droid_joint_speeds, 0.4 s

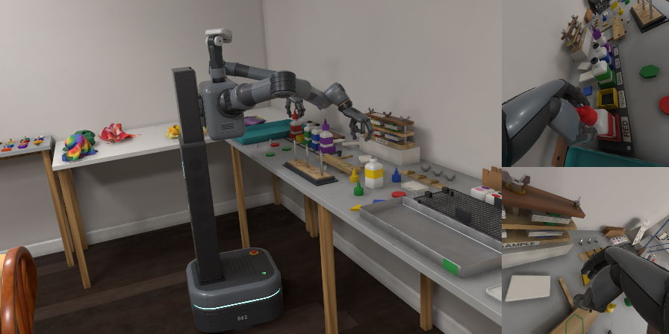R joints 92 84 -101 118 60 -77 110, 590 -335 138, 0 0 -100, 64 -77 -1, 43, tips 16 17 124, 26 76 124, 6 77 125, -13 40 67. L joints 84 108 -91 123 120 -43 -32, 492 319 135, -1 1 -100, -62 78 1, 43, tips 16 -17 123, 26 -77 125, 6 -77 124, -13 -40 66. Torso joints 586. Base. Camera -246 -2224 669, 17 94 -29, 97 -21 -10

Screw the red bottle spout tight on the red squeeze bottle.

[-0.21, 0.11, -0.05, -0.46, -0.02, 0.27, -0.18, 0.56, 0.000, 0.000, 0.000, 0.000, 0.000, 0.000, 0.000, 0.000, 0.000, 0.000, 0.000, 0.000, -0.09, 0.12, 0.00, 0.25, -0.63, 0.21, 0.90, 0.66, 0.000, -0.015, 0.000, -0.001, 0.016, 0.000, 0.000, 0.016, 0.000, 0.001, 0.000, 0.003, 0.001, 0.000, 0.000, 0.000]
